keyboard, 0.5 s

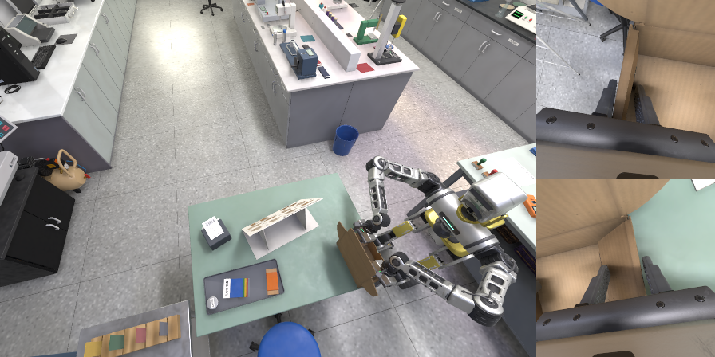R 425 1184 395, -45 88 -17, -30 2 95, 51. L 489 1219 190, -36 88 -31, -28 22 93, 27. Base. Camera 1241, -1 83 55, 100 1 0

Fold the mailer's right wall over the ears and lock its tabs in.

R> a4 f21 w14 i17 j5 x11 L> x1
